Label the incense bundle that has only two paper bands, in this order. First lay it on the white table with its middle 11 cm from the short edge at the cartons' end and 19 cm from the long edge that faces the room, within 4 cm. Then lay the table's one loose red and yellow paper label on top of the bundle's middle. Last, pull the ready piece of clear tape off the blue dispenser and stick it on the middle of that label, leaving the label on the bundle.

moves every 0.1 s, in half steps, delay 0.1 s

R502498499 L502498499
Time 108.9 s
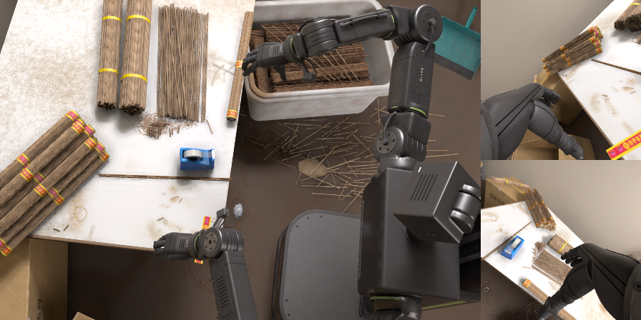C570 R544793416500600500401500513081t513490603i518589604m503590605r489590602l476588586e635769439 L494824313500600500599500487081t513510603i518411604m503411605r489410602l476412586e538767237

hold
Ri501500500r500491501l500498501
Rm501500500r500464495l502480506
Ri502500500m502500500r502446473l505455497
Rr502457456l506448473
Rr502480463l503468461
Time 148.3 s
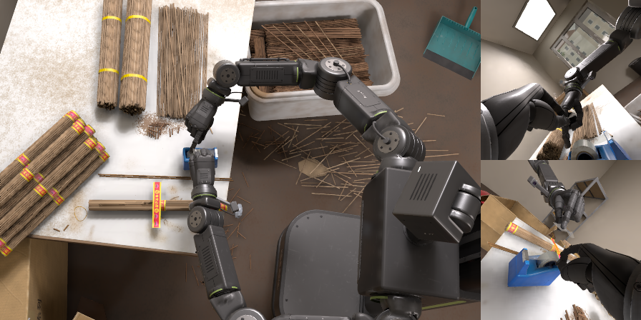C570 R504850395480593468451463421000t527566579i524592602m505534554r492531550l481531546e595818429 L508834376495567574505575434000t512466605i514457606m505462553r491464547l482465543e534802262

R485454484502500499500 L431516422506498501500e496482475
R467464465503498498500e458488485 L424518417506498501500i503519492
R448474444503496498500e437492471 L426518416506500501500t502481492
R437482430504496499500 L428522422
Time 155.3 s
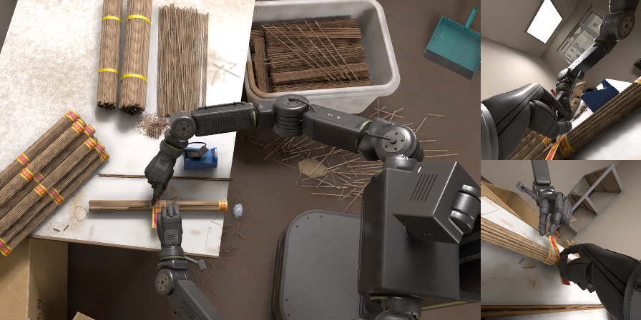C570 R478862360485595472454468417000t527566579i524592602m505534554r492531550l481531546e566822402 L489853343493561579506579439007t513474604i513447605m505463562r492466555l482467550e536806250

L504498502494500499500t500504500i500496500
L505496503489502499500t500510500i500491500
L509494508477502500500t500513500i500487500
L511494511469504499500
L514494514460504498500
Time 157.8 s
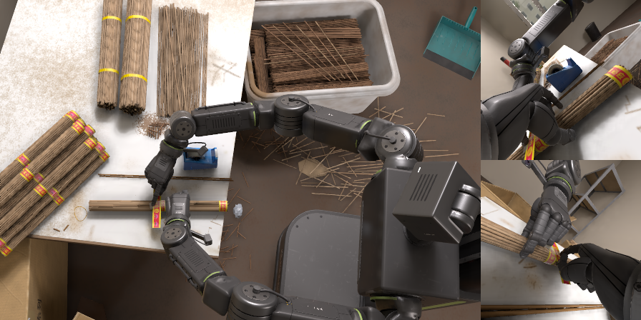C570 R478862361485595472454468417000t527566579i524593602m505534554r492531550l481531546e566822402 L495862348499597524502524403028t513488604i513433605m505463562r492466555l482467550e533780272

Ri500495501 Lt500497500i499502500
Lt500494500i499504500
Li500505500
Lt500495500i500505500
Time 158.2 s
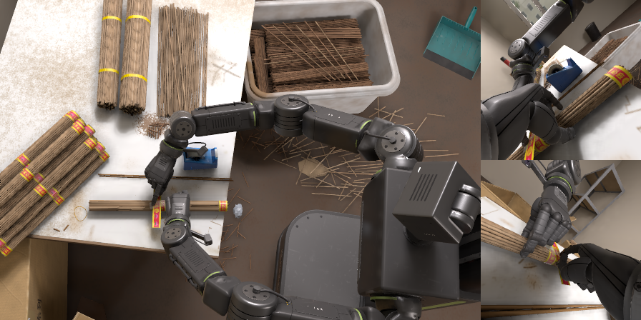C570 R478862360485595472454468417000t527566579i524592602m505534554r492531550l481531546e566822402 L495862348500597524502524403023t513484604i512436605m505463562r492466555l482467550e533780272

Ri500496501 Lt500501500i500504500
Ri500496501 Li500504500
Li500504500
Li500504500
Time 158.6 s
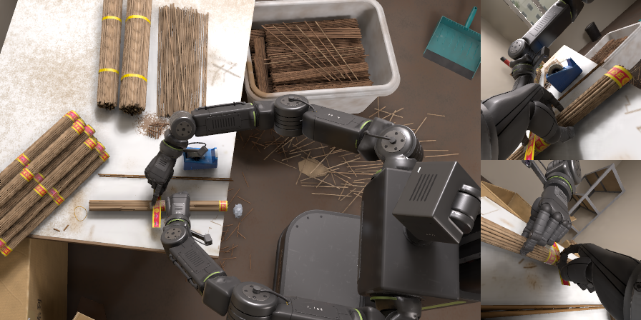C570 R478862360485595472454468417000t527566579i524592601m505534554r492531550l481531546e566822402 L495862348500597524502524403020t513484605i513440605m505463562r492466555l482467550e533780272

Ri500496502 Li500504500
Lt500498500i500501500
Ri500495502 Lt501493499i501505499
Ri500496502 Lt501489498i501509498m500500497r500500498l500500498
Lt501487497i502510497
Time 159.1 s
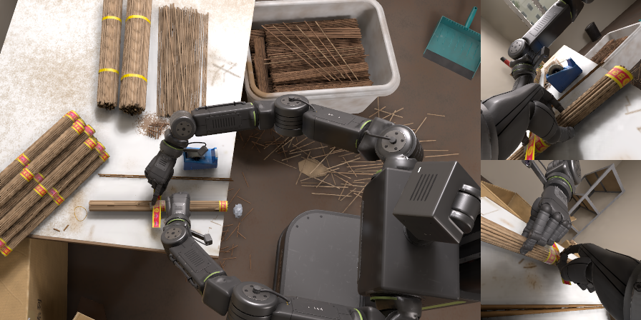C570 R478862361485595472454468417000t527566579i524592602m505534554r492531550l481531546e566822402 L495861349499597524502524403018t513484604i513443605m505463562r492466555l482467550e533780272

R503502498 Li501510497r500500497l501500498
R503498498 Lt500487497i501511497m500500497l501499498
R505492496 Lt501487498r500500498
R506486495 Lm500500497r500500498l500500498
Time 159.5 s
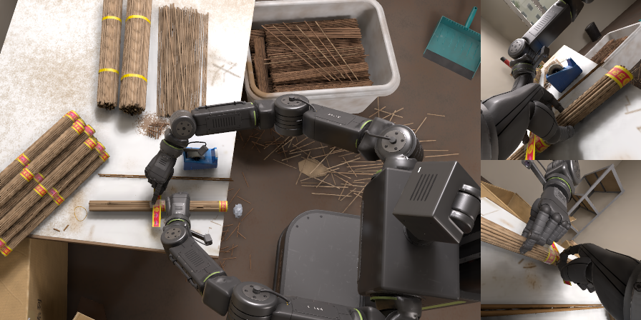C570 R478862361485595472454468417000t527566579i523590603m505534554r492531550l481531546e566822402 L495861348500597524502524403016t513482604i513444605m505463559r492466552l483467547e533780272

R512486493i502500500
R515488493i501502499 Lt501488498m500500498r500500498l500500498
R516496495i500503498
R515504496 Lm500500498r499500498l500499498
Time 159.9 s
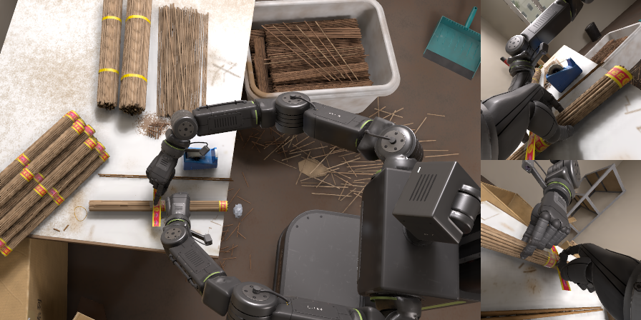C570 R480860360485595473454469417000t527566579i525590603m505534554r492531550l481531546e567822404 L495861348500597524502524403016t513482604i512444605m505463555r492466550l482467545e533779272

R510510500i500502499
R505512503i500501500
R502510506 Lm500499499r500499499l500499499
R502508503
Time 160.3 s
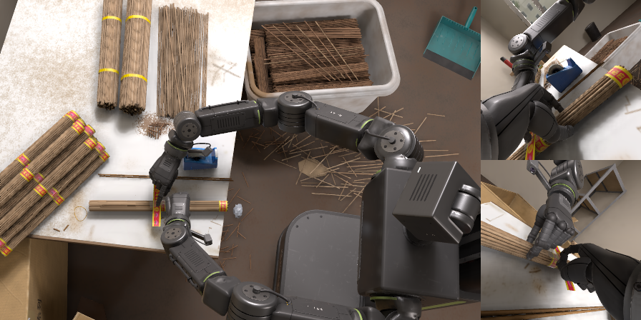C570 R481861360485595473454469417000t527566579i524592602m505534554r492531550l481531546e569823405 L495861348500597524502524403016t513482604i512444605m505463554r491466548l482466543e533779272

hold
R502498499
R502492496e495492504
R501484494 Lr500499499
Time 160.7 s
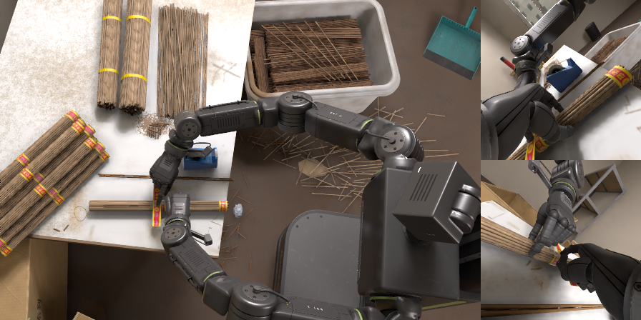C570 R481862361485595473454469417000t527566579i525594601m505534554r492531550l481531546e569824405 L495861348499597524502524403017t513482605i512444605m505462553r492465548l482465543e533780272

R506472501
R510460510
R517448525
R519442534
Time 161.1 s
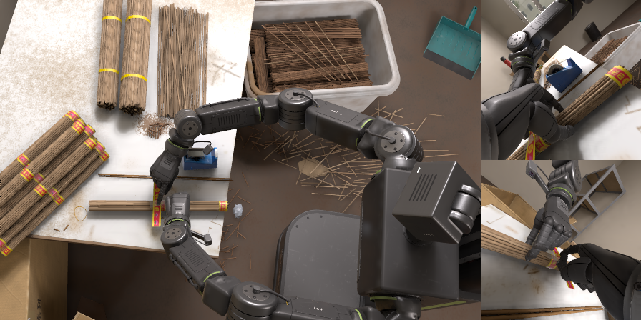C570 R482858361485595473454469417000t527566579i524592602m505534554r492531550l481531546e569822407 L495861348500597524502524403017t513482605i512444605m505462553r492465547l482465543e533779272

R519450534
R513462526
R508478514
hold
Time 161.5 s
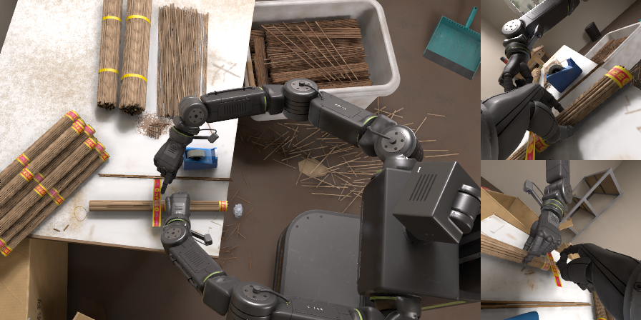C570 R485850366485595473454469417000t527566579i524592602m505534554r492531550l481531546e572819413 L495861348500597524502524403017t513482605i512444605m505462553r492465547l482465543e533780272

hold
hold
Lt500491498i501509498r500499500
Lt500497500i500503500r500499500
Lt500501500i500499500r500501500
